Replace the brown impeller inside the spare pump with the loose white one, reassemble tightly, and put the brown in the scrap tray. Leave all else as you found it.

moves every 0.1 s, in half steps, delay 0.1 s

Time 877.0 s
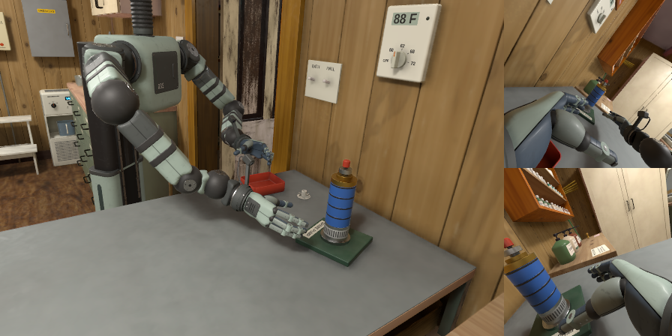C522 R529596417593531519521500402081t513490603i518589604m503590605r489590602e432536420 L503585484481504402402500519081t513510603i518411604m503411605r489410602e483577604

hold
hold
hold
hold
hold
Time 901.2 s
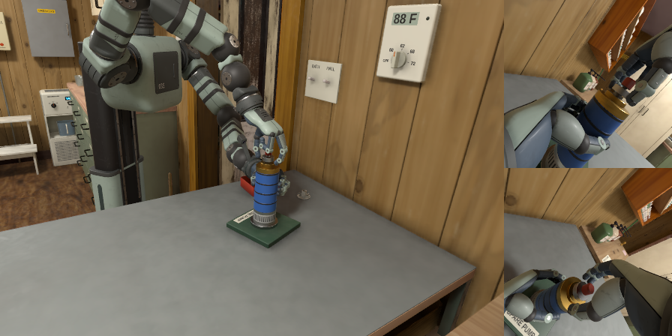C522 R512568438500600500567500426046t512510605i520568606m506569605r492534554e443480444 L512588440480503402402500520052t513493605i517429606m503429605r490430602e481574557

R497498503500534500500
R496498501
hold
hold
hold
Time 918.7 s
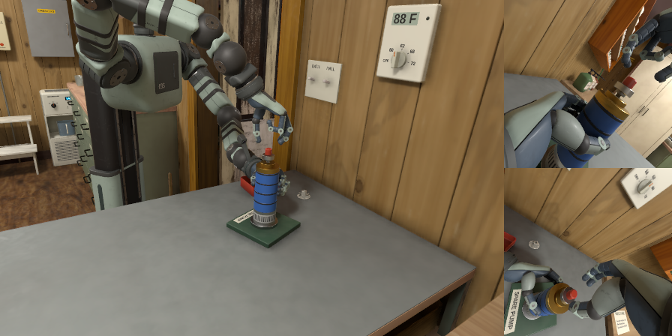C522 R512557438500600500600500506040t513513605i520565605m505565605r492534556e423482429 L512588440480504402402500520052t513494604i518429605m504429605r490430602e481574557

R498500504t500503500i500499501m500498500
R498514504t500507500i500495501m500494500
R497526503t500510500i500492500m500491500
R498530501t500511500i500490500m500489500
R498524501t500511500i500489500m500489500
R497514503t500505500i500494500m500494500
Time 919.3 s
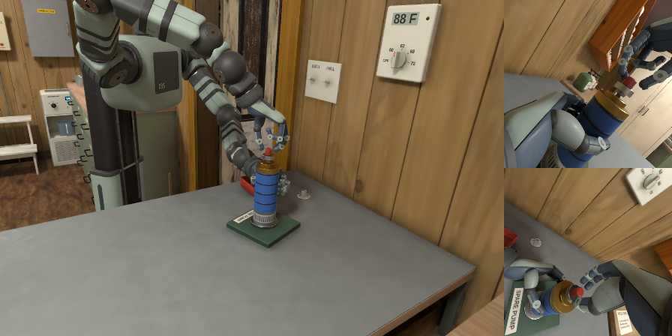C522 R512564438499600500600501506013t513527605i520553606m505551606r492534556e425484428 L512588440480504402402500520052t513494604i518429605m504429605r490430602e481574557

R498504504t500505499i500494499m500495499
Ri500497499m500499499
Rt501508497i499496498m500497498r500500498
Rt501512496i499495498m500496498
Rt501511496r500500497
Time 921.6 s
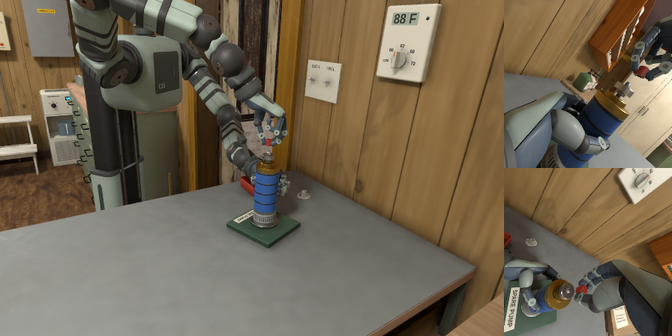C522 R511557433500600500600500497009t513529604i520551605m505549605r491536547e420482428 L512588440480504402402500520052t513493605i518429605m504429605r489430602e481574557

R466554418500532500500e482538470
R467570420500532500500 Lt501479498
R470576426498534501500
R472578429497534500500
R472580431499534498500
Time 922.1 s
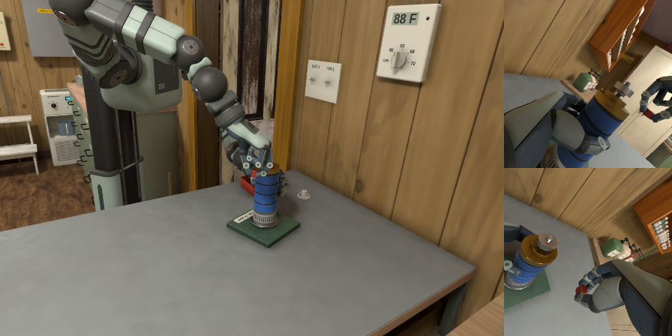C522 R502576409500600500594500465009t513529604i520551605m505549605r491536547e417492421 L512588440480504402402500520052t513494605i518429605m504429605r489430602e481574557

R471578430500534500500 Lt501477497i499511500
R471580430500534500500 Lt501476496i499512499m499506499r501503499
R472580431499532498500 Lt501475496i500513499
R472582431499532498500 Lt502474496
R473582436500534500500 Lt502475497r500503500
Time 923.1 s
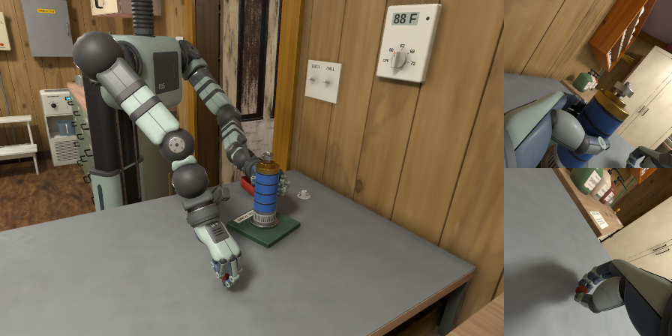C522 R491614381500600500566500425009t513529604i520551605m505549605r491536547e428515418 L512588440480503402402500520052t513493605i517429606m503429605r490430602e481574558

R497504503
hold
Lt501479497i500510499m501505499
hold
hold
R498502501 Lt501480498
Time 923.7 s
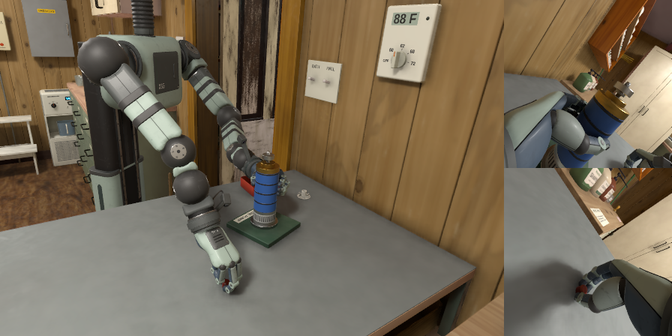C522 R491615381500600501566500424009t513529604i520551605m505549605r491536547e428516418 L512588440480504402402500520052t513493604i517429605m504429605r490430602e481574557

R500504503
hold
hold
Rt501505498i500497499m500498499
R497502503t501500500i500500501m500499500
Rt500499500i500501500m500501500
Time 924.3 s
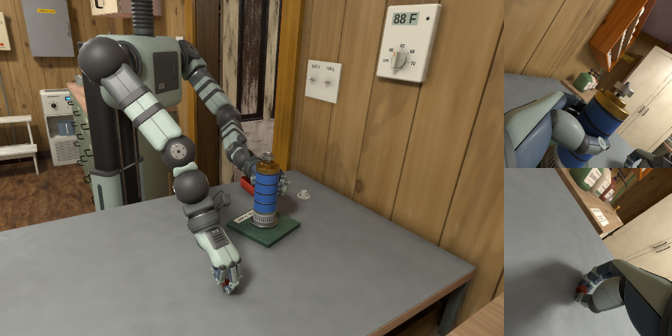C522 R491615381500600500565500424010t513528604i520551605m505549605r491536547e429516418 L512588440480503402402500520052t513494604i517429605m504429605r490430602e481574557

hold
Rt500499500i500502500m500502500
R498498504i500502500m500502500
R498484504t500495500i500506500m500506500e492498497
R501464504t500490500i500511500m500509500r500499504
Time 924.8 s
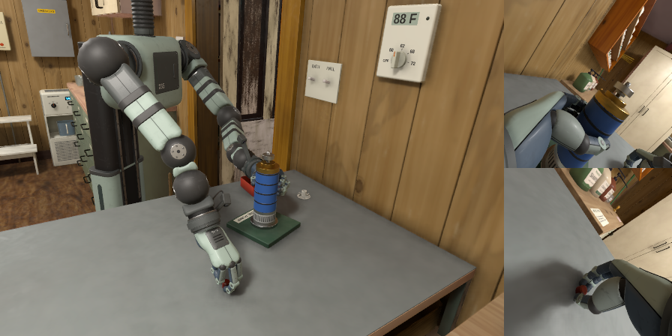C522 R491615382500600501566500424014t513526604i520553605m505552605r491536547e428515418 L512588440480504402402500520052t513494605i517429605m504429605r490430602e481574557

R504440517499492498500t500488500i500512500m500511500r501498505
R509424535498484501500t500489500i500511500m500511500r501498505
R517420554498480501500t500489500i500510500m500511500r500499504
R525424568500480500500t500491500i500508500m500509500r500500503
R530428577500480500500i500504500
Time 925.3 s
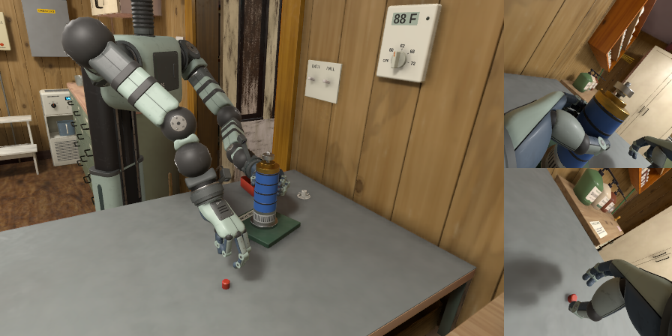C522 R494599389500600500574500432047t513510604i520570605m506568605r492533554e422504418 L512588440480504402402500520052t513494605i517429605m504429605r490431602e481574557

R531430579500478500500
R531430579500478500500r500500501
R530430577500478500500
R531430579500480500500
R531432579500480500500e514466522
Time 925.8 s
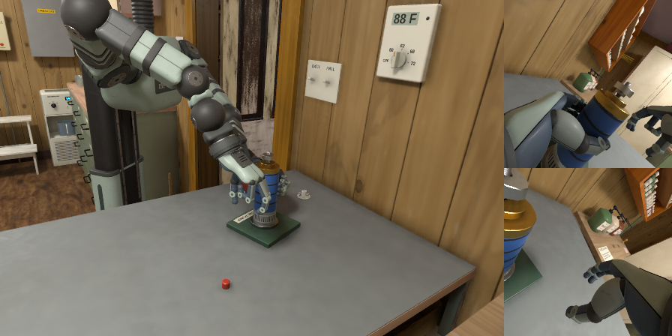C522 R504578411501600500586499449054t513506604i520572605m506572605r492534556e423492423 L512588440480504402402500520052t513494605i517429605m504429605r490431602e481574557

R530434580501478502500
R527436580501478502500
R524438583500480500500
R521446579500482500500
R515460566500484500500
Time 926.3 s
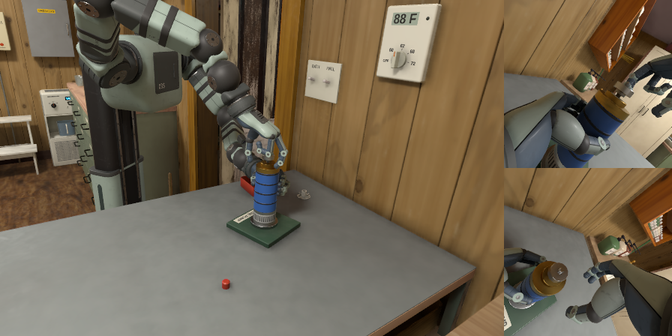C522 R510564430500600500594500465054t513506604i520572605m506572605r492534556e426482430 L512588440480504402402500520052t513494605i517429605m504429605r490431602e481574557

R509474547500488500500
R504486526
hold
hold
hold
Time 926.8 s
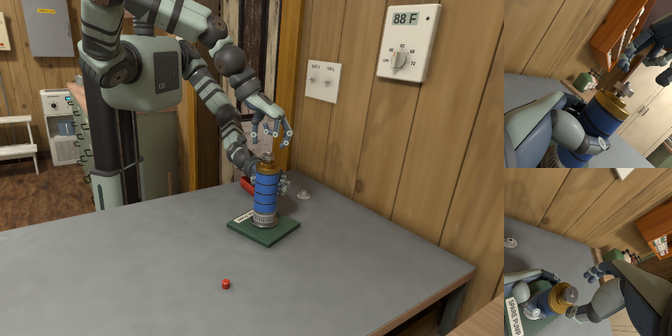C522 R512559438500600500596500471054t513506604i520572605m506572605r492534556e427480432 L512588440480504402402500520052t513494605i517429605m504429605r490431602e481574557

hold
R500510503t500504500i500496500m500497500
R500522503t500508500i500493500m500493500
R498528501t500511500i500490500m500490500
R498526501t500511500i500489500m500489500
R498522501t500501500i500498500m500498500
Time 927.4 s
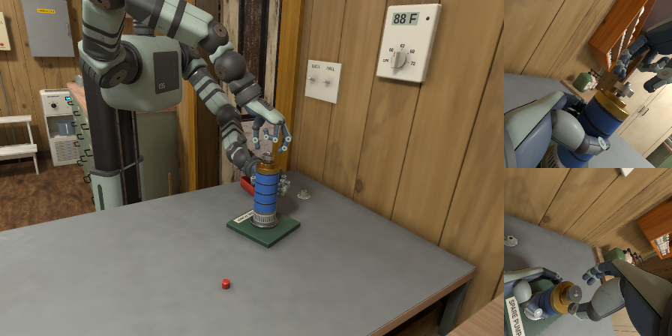C522 R512564438500600500596500471033t513516604i520562605m506562605r492534556e429482432 L512588440480504402402500520052t513494605i517429605m504429605r490431602e481574557

R498518504t500505500i500498500m500498500r500500499
R498510504t500499500i500498500r500501500
Rt500503500i500495500m500496500r500501500
Rt500504500i500496500m500496500r500500501
Rt500506499m500498500r500499500
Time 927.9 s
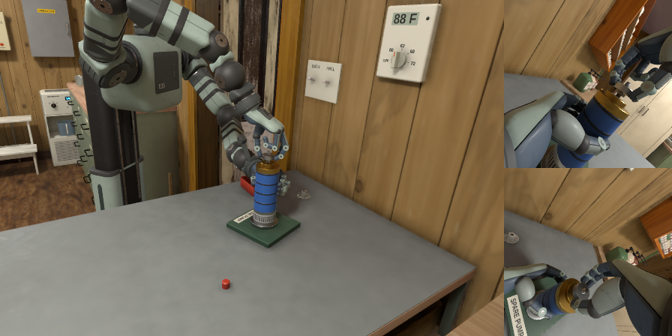C522 R512567438500600500596500471026t513519605i520557605m506558605r492534556e430483431 L512588440480504402402500520052t513494605i517429605m504429605r490431602e481574557

Rt501512497i499495498m500496498r500500498
Rt501517495i499492497m499493497
R500498503r500500497
Ri499492498
R500496503t501516496r500500498
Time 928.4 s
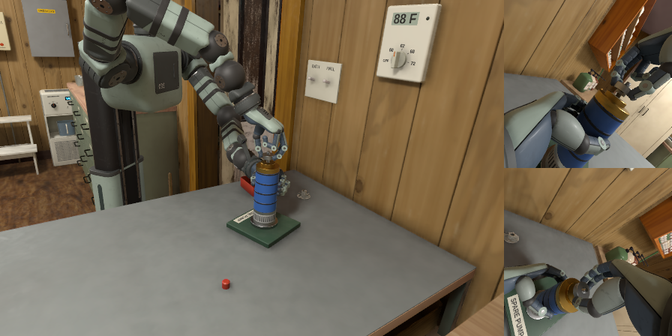C522 R512567438500600500596500471022t513522604i520557605m505556604r492534552e430483431 L512588440480504402402500520052t513494605i517429605m504429605r490431602e481574557

R500480503r500500498
R498462501m500495499r500500498
R496448498500502500500e484486503
R489446491500506500500r500500498
R474466473500510500500
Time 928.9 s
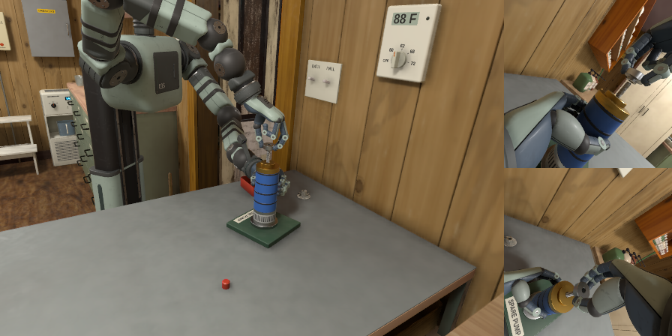C522 R512558437500600500595500469022t512522604i520557605m505557605r492534550e426480432 L512588440480503402402500520052t513494605i517429605m504429605r490431602e481574557

R457492453500514500500t502514496r500501498
R448526440500518500500t502513496
R445552439500520500500i499492498r500501499
R449568444498520501500t502512496i499493498r500501499
R453574448498520501500i499492498
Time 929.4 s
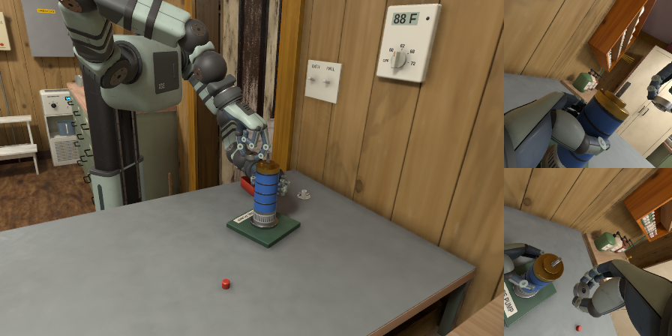C522 R498568421500600500588500453022t513522604i520557605m505557605r492536547e416485425 L512588440480504402402500520052t513494605i517429605m504429605r490431602e481574557

R455576451500520500500t501514496r500501499
R455578451500522500500t501515496i499491498m500494498e484552469
R455578451499522498500t501516496e486552472
R455578451499520498500
R455578451500520500500m500493498 Lt501479498i501510500m499505500
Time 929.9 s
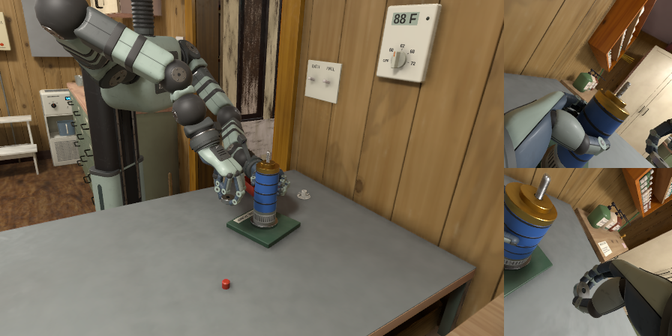C522 R488587408500600500579500439022t512522604i520557605m505557605r492536547e412497418 L512588440480504402402500520052t513494605i517429605m504429605r490431602e481574557

R455580451500520500500
R459580453500520500500t502513497m500494498
R465580459500520500500t502512497i499492498m500495498 Lt501478497
R475572474500516500500t502511497i499493498 Lt501476497i499512499m500506499
R485558486497512500500m501496499 Lt501475496
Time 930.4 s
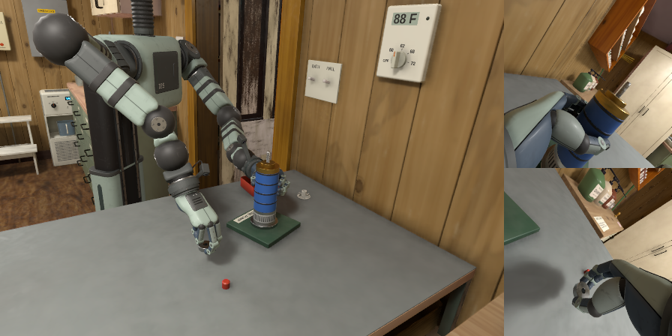C522 R478609397500600501567501426022t513522604i520556605m505556605r492536547e413508415 L512588440480504402402500520052t513493605i518429606m503429605r490430602e481574557

R495538497t501510498i499494499
R497522503500502500500m500497499
R500508503 Lt501476497
hold
Rt501509498i499495499 Lt501478497
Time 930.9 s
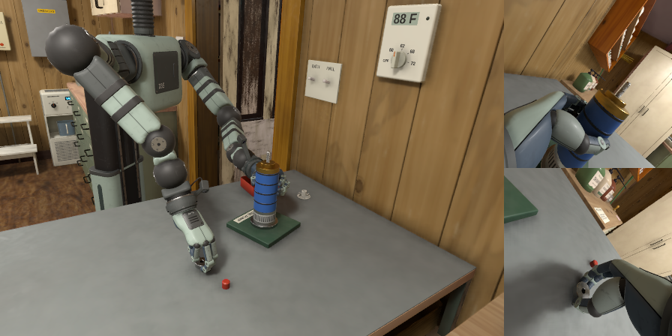C522 R477615396500600500565500424023t513521604i520556605m505556605r492536547e416511415 L512588440480503402402500520052t513493605i518429606m503429605r490430602e481574557

Rm500498499
Rt501507499i499497499
R497500503t500502500i500499500m500499500
R497498503t500499500i501500500m500500501
Ri500501500m500501500
Rt500499500 Lt501479497i500511499m500505499
Ri500501500m500501500
R498496504t500497500i500503500m500503500
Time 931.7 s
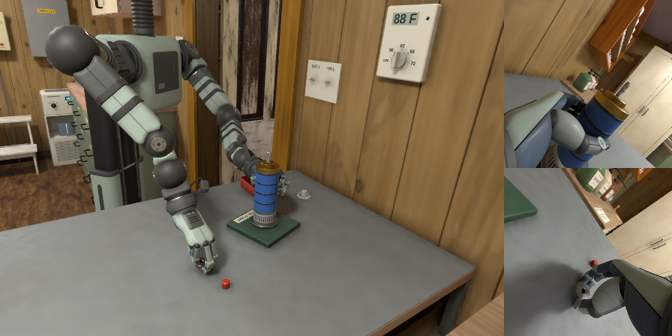C522 R477615396500600500565500424026t512519605i520558605m505558605r492536547e416511415 L512588440480504402402500520052t513494604i518429606m503429605r490430602e481574557

R498480504t500494500i500507500m500507500r500499502
R501460504500498500500t500491500i500510500m500510500r500499504e477486498 Lt500480498i500510500
R510438515500490500500t500490500i500511500m500511501r500499504 Li500509499r500502500
R525424529500482500500t500489500i500511500m500512501r500499505 Lt500481498
R541418544499478498500t500489500i500511500m500511500r500499504 Lt501478497i500510499
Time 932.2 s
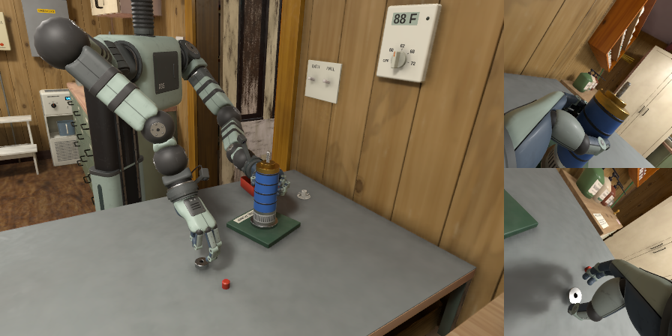C522 R480603399500600500570500429052t512507605i520572606m505572606r492535551e411506415 L512588440480504402402500520052t513494604i518429605m503429605r490430602e481574557

R553422555500476500500t501489500i500511500m500511500r500499504 Lt501479497
R558426561500476500500t501489500i500510500m500511500 Lt500480498
R561428564500476500500m500507500
R559432562500476500500 Lt500481498i500509499
R561432564500474500500t500499500 Lt500482498
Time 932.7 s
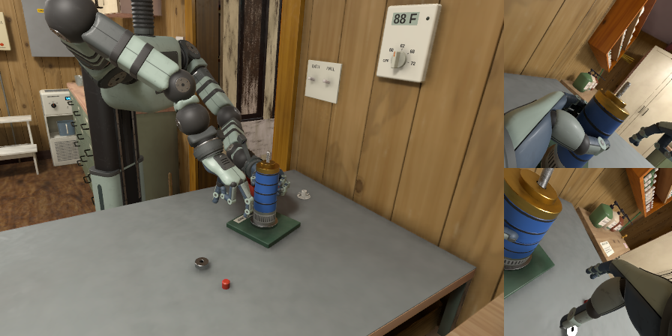C522 R495584414500600500584500446080t513493604i520586606m505586606r492534555e418494420 L512588440480503402402500520052t513494604i518429605m503429605r490430602e481574557

R559432565500474500500e536468527 Li500509500m500504500
R557434569500476500500e536470529
R552442572500476500500
R546450574500478500500 Lt501481498m500505499
R531464563500482500500 Lt501478497i499511499m500506499
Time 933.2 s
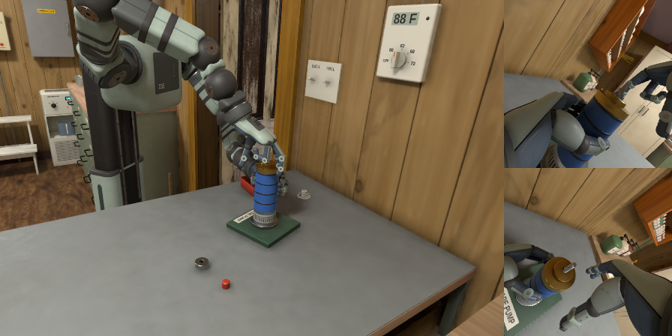C522 R510569432500600500594500465080t513493604i520585606m505586606r492534555e427485429 L512588440480504402402500520052t513494604i518429606m503429605r490430602e481574557

R519476550500488500500
R508488528500494500500
Li500511499
hold
Lt501480498i500510499m500505499
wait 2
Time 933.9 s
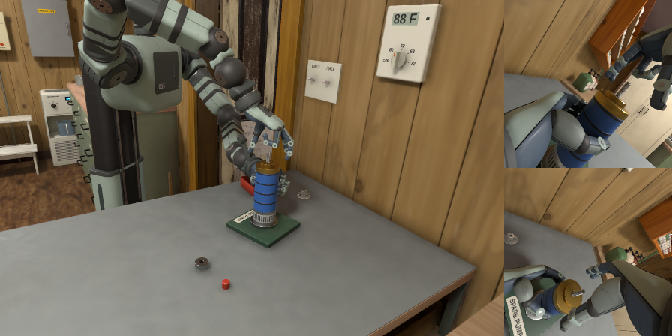C522 R513566438500600500596500471080t513493604i520585606m505586606r492534555e429483431 L512588440480504402402500520052t513494604i518429605m503429605r489430602e481574557

R500512503t500502500i499499500m500497500 Lt500482498i500509499
R500524503t500506500i499495500m500494500 Li500509500m500504500
R500530503t500509500i500492499m500491499
R500528503t500509500i500491500m500490500
R498524501t500508499i500491500m500489500 Lt501480498i500510499m500505499
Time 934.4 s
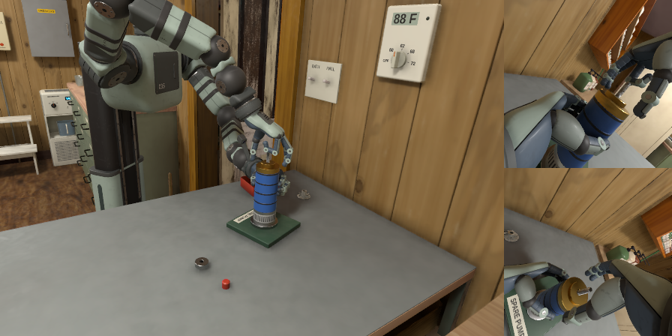C522 R513571438500600500596500471062t513502605i520577605m505576605r492534555e431486431 L512588440480504402402500520052t513494604i518429606m503429605r489430602e481574557

R498520501t500509500i500495500m500495500 Lt501478497i500511499m500506499
R498510504t500504500i500497500m500495500 Lt501477497
R498502504t500498500i500496500m500497500 Lt501478497
Rt500505500i500498500 Lt501479498m500505499
Rt501518498i500493499m500493498r500500498 Lt500480498i499510499
Rt502529495i499489499m500489497 Lt500481498
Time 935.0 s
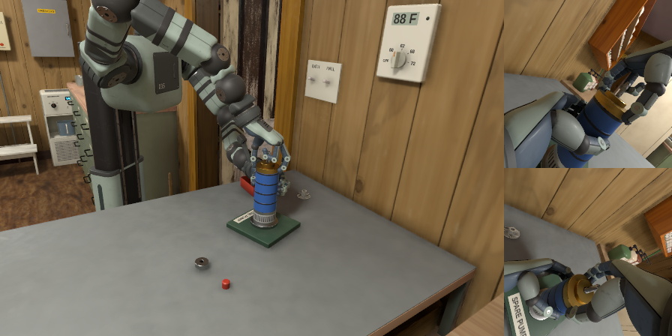C522 R513574438500600500596500471049t513508605i520569605m505569605r492534554e432487430 L512588440480504402402500520052t513494604i517429605m503429605r489430602e481574557

Rt502530495i499488499m500487497r500500497 Li500509499
Rt502530493i499485498m500485496
Rt502528494i499486498m500485497r500500498
R500496503t501525496i499488499m499487498r500500498
R500480503t501522497i499489499m499489498r500500498
R500462503t501519497i500492499m500490498r500500498
R500444503t500515498i500493499m500492498r500500498 Lt501482499m501504500
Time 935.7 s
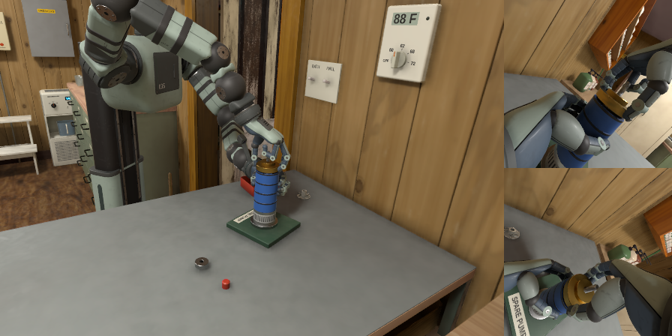C522 R513570438500600500596500471049t513508605i520569605m505569605r492534550e431485431 L512588440480504402402500520052t513494604i518429605m503429605r489430602e481574557

R498432501t500512499i500495500m500494499r500501498
R496432495499502498500e479480503
R491442484500506500500t500514499i499494500m500493499r500501499 Lt500478497i499510499m500505499
R479472457500510500500t501519498i499491499m500490498r500501499 Lt501475496i499512499m500506499r500503500
R471504436500514500500t501525496i499489498m500488497 Lt501474496i499513499m500507499
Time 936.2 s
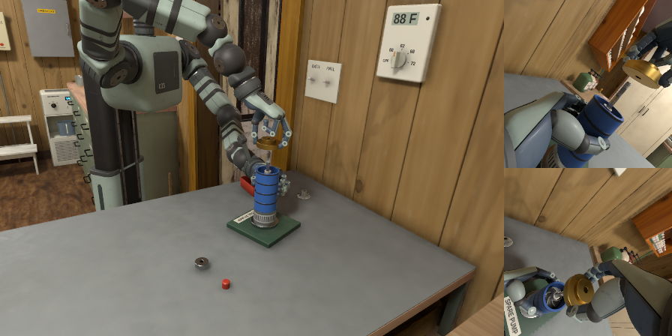C522 R510558431500600500594500466049t513508605i520569605m506569605r492535548e424481431 L512588440480504402402500520052t513493605i517429605m504429605r489430602e481574557

R468540430500516500500i499488499m499487497r500501499 Lt501475496i500513499
R471564436500516500500t501523496i499490499m499488497 Lt501477496
R473582444500518500500t502521497m499489498 Lt501478497i500512499m500506499
R475586450500518500500t502520497i500491499m500490498 Lt501479497i500511499
R478588453499518498500t501519498 Lt500481498i500510500
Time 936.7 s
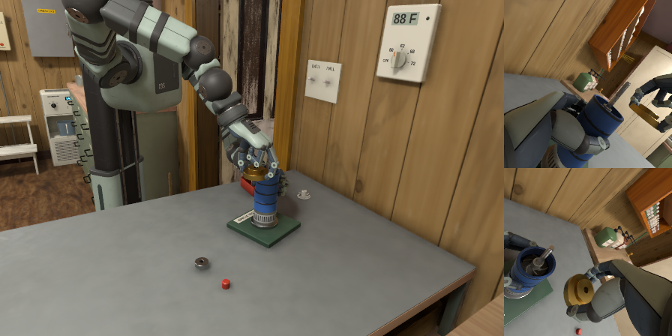C522 R504575416500600501588500453049t513508605i520569605m505569605r492536547e422490423 L512588440480504402402500520052t513493604i518429605m504429605r489430602e481574557

R478590456499518498500t501518498i500492499m500491498 Lt500482498m500505499
R478590456500518500500t500517498e516558481 Lt500483499i499509500r501502500
R478590456500516500500 Lt500482498i499510499
R479590457500516500500 Lt501479497i499511499
R481588463500516500500 Lt501476496i500513499m500507499r500503499
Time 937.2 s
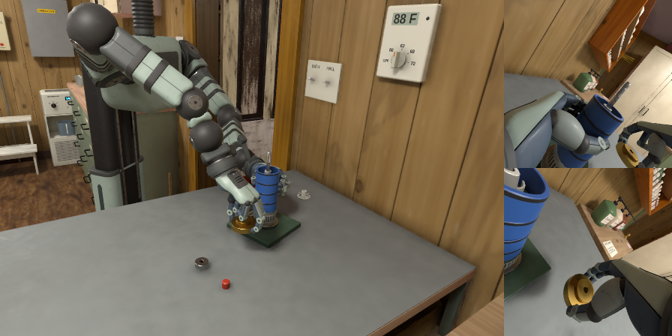C522 R498600403500600501580500440049t513508605i520569605m505569605r492536547e426504419 L512588440480504402402500520052t513493604i517429605m504428605r490430602e481574558

R487578476499514498500
R492562488499512498500 Lt501477497
R496538498 Lt501479497i499512499m500506499r500503500
R497518503 Lt501480497i499511499
R498504504 Lt500481498
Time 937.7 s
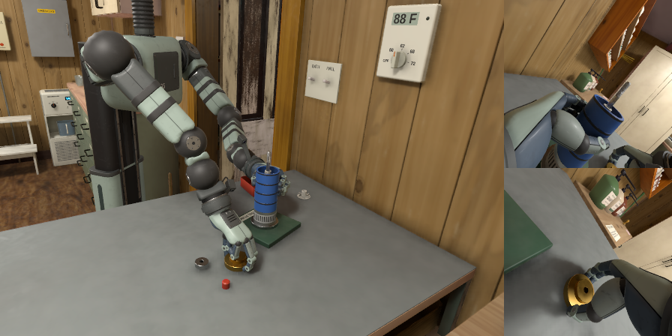C522 R496615399500600500574500433049t513508605i520569605m505568605r492536547e431513419 L512588440480504402402500520052t513493604i517429605m504428605r490430602e481574558

R497500503 Lt500482498i500510499m500505499
Lt500483499i500509500m500505500r500502500
Lt500485499
R497502503t501514499i499494500m500493499 Lt500489500i500506500m500503500
Rt500505500i500498500m500498500 Lt500496500i500502500m500501500r500501500
R497500503t500499500i500501500m500501500 Lt500500499i500500499m500500499r500499500
L498496501t500500499i500499500m500499500
Ri500501500m500501500 L500496506t500501500m500499500r500499500
